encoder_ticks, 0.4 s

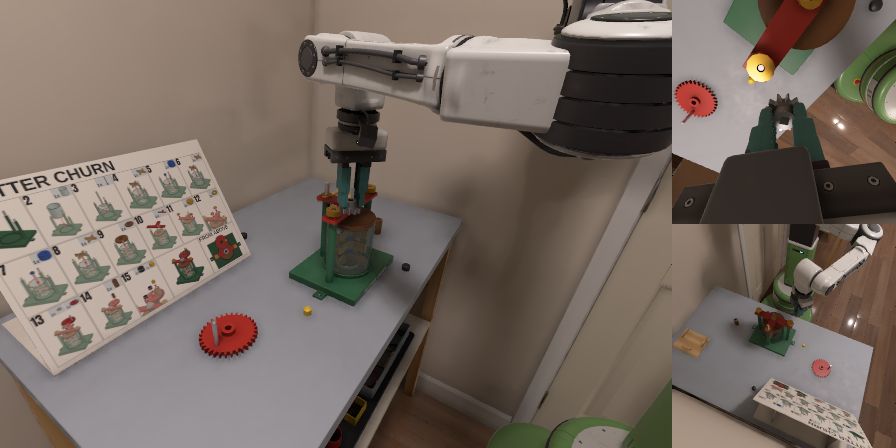R joints -96 81 94 117 -80 -91 20, 625 227 234, 0 0 -100, -65 -76 0, 21. Torso joints 580. Base. Camera 359 724 472, 45 -76 -46, -84 -53 6
952,2967,3113,3377,1138,1010,2274,21,580,0,0,2048

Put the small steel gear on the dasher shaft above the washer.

1077,2983,3096,3411,1116,998,2308,0,579,0,0,2048
